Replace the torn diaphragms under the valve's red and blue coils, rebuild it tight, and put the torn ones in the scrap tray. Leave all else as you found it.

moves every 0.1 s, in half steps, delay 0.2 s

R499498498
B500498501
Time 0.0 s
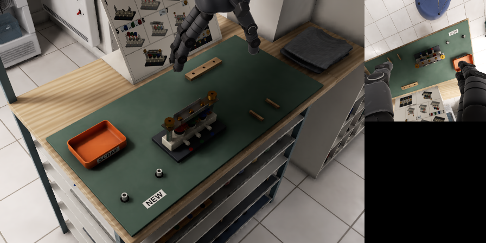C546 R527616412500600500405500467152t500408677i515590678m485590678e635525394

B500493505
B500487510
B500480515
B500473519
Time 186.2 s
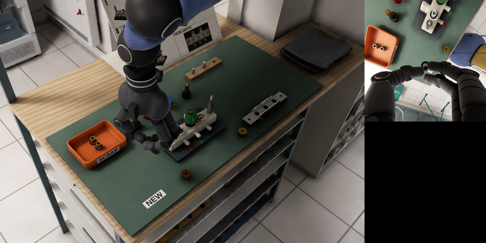C546 R493659386502600499592497460002t500486658i515514661m485507658e581542438

R567496583e569496559
R565498584e570500557
R567502586e572502556
R567504583e573504552
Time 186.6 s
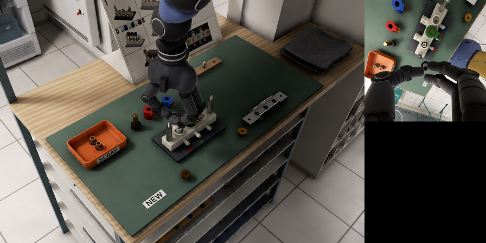C546 R507658404503600499592497460002t500486658i515514661m485507658e597539452

R561504574e567506545
R553508565e558508539
R533512543
R518518522
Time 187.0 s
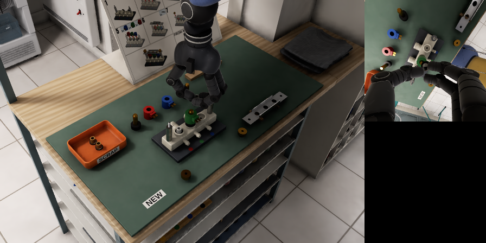C546 R521659422503600498592497460002t500486658i515514661m485507658e613539463

R508514506
R503504500
hold
hold
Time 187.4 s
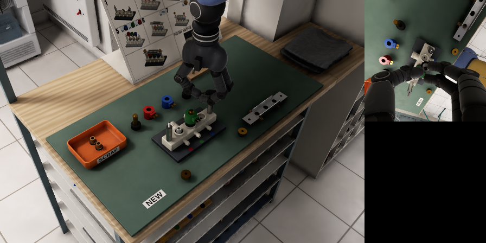C546 R524662427503600499592497461002t500486658i515514661m485507658e618541467

R499508496
R497524494
R499550493
R499568496
R500562497e484538509
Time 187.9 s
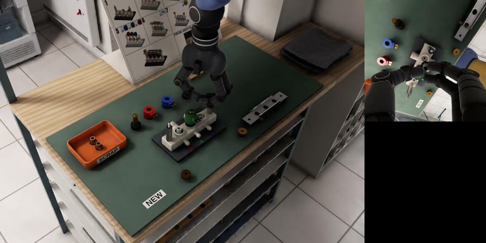C546 R524666426503600499592497460002t500486658i515514661m485507658e617543467

R500542497
R502518496
hold
Ri500493497m500499500
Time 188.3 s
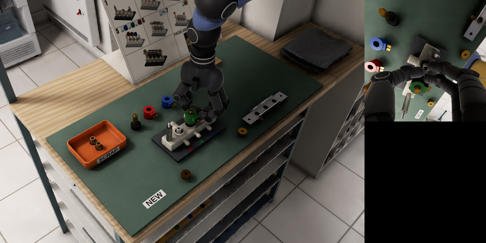C546 R524678426503600499592496460002t500486658i515514661m485507658e614550469

hold
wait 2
R499500499
R500510497
R500516497
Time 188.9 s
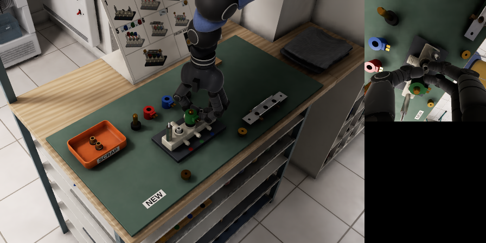C546 R524678426503600499592497460002t500486658i515514661m485506658e613550469

R500512497
hold
hold
hold
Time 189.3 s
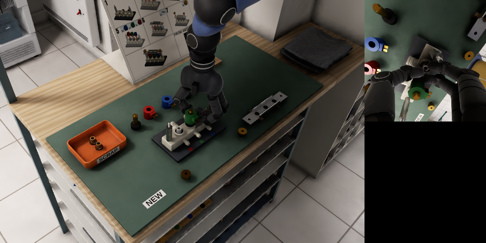C546 R524681426503600499592497460002t500486658i515514661m485506658e613552469

R500496497t500503498i500495497
Rt500501499i500498499
Rt500499500i500501500m500501500
Rt500498500i500502500m500502500
R500496497t500496500i500504500m500504500
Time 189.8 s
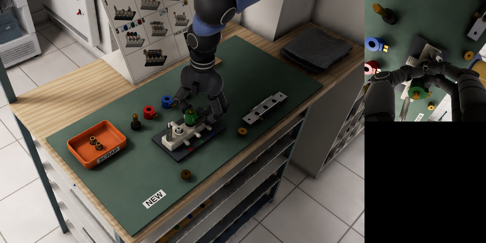C546 R524681426503600499592497460002t500485658i515514661m485506658e613552469

Rm500504500
Rt500498500i500502500m500506501
Ri500499500m500506502
R501484499t500501500
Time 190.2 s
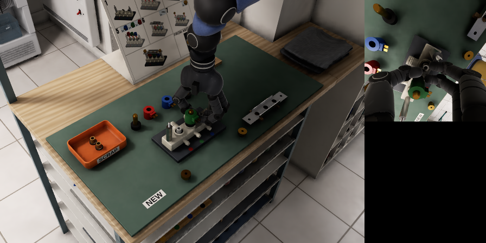C546 R524681426503600499592497460009t500482659i515517661m485510658e613552469

R501466499i500499499m500503501
R500448497
R500440497
R500436497e513466491
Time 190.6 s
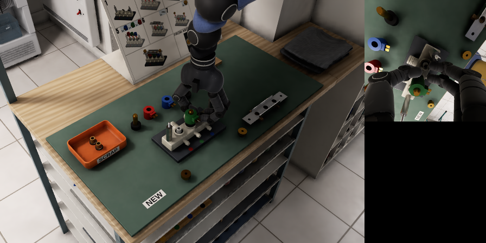C546 R524677426503600499592497460011t500482659i515517661m485515660e614550469

R499438499t500501500i500499500e512464489
R500452514
R497466538501502499500
R496482569501504499500
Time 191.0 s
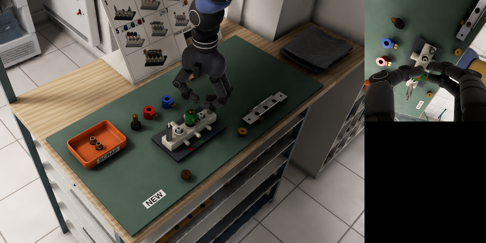C546 R524667426503600499592497460011t500482659i515517660m485516660e617543467

R493488592501504499500
R492492606501504499500
R492494609503504500500e513504507
R492500606503506500500
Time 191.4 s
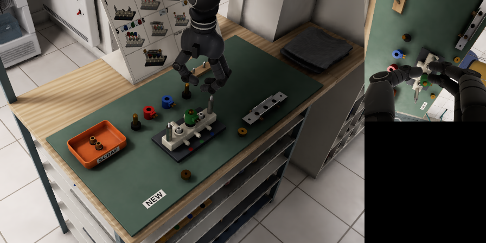C546 R523660440504600499591496459010t500483658i515516660m485516660e621541469

R492504606506506500500
R492516606
R491530602504504499500
R493552586503504500500
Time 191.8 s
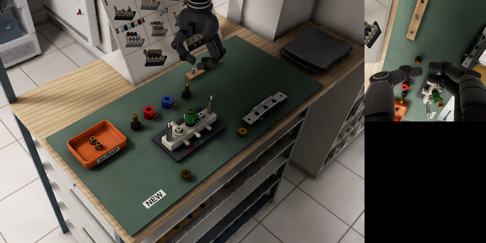C546 R521660460504600499589496456010t500483658i515516660m485516660e623543470

R495570562e481546512
R497568535504502502500
R500552514
R500528500
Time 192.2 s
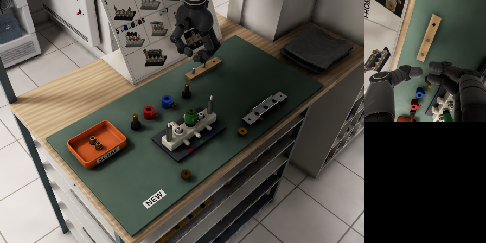C546 R520671482505600500588496453010t500483658i515516660m485516660e621550473

R502510496
hold
hold
hold
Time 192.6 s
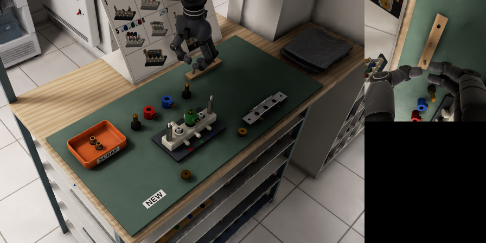C546 R520679485504600502588497452010t500483658i515516660m485516660e620554474

hold
R499508496
R499522496
R500536497
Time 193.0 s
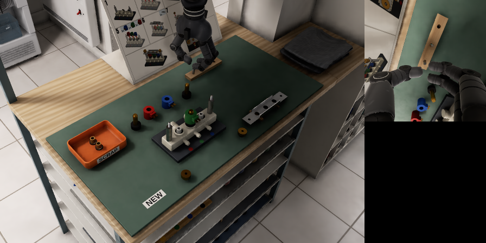C546 R520679484504600502588497452010t500483658i515516660m485516660e620554474

R500544497
R500536497
R500522497
hold
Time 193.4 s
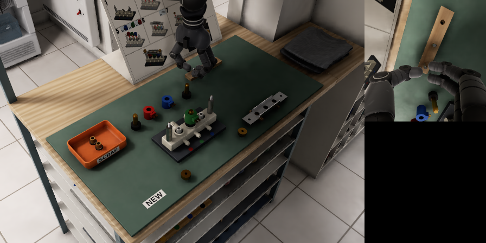C546 R519686484504600502588497453010t500483658i515516660m485516660e618559475

R502500496
hold
Rt500504500i500496500m500496500
Ri500495500m500495500
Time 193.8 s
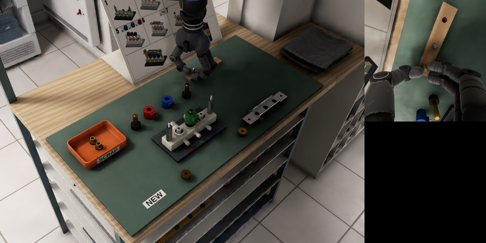C546 R519689484504600502588498452010t500483658i515516660m485516660e618561475

Rt500504500
Rt500503500i500495500m500495500
Rt500500501i500500501m500495500
Rt500499500i500499500m500501500
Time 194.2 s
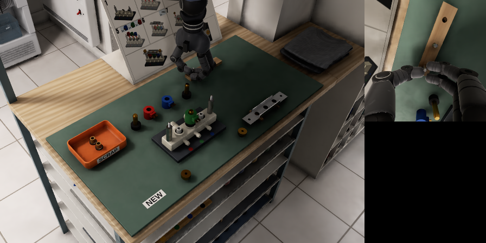C546 R519689484504600502588498452002t500487658i515512660m485511660e618561475

Rt500500499i500498498m500501499
Rt500502498i500497498m500500499
Rt500504498i500496498m500498499
R500496497
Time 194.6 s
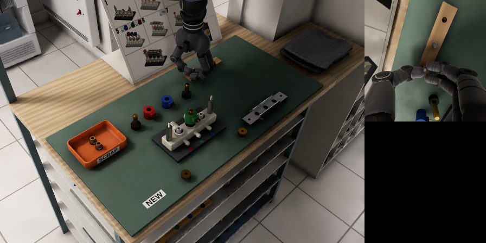C546 R519689484504600502588497452001t500487658i515511660m485510659e618561475

R500488497m500498499
R500478497t500503499m500499500
R500464497t500501500i500497499m500500501
R502454496m500501501
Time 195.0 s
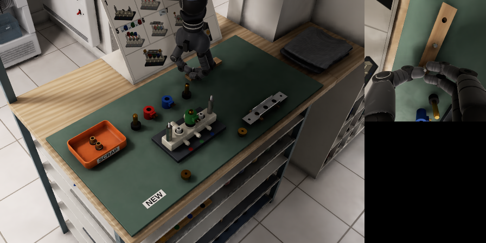C546 R519689484504600502588497452000t500488658i515511660m485508659e618560475

R500432492e502464487
R498414483t500502499
R493408460
R492414439m500499500
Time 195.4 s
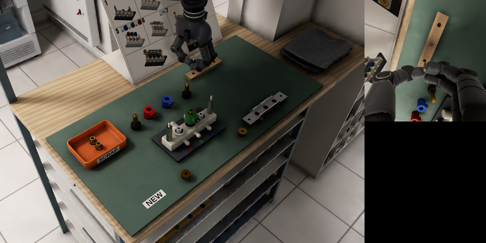C546 R519680484504600502588498452000t500488658i515511660m485508659e620555474

R490430422t500503499i500496499
R487448408i500496498m500499499
R485464399t500504498m500499499e475478477
R485476396i500495497m500498499e470484476
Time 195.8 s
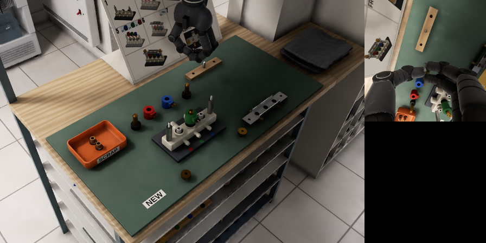C546 R517661470504600503588498452000t500488658i515511661m485508659e621545470

R484486392m500499500e468492478
R484492392e464498479
R484496392e461500479
R484498392e460484466
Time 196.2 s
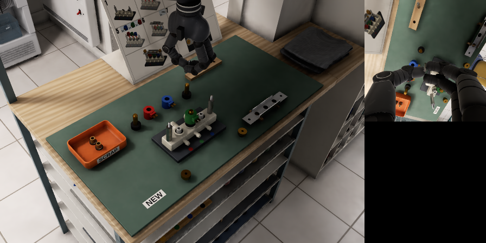C546 R514657448504600503588498452000t500488658i515511661m485507658e616540465

R485502391t500503498i500496498e458472455
R485502393m500501500e457482460
R486504403
R488510420
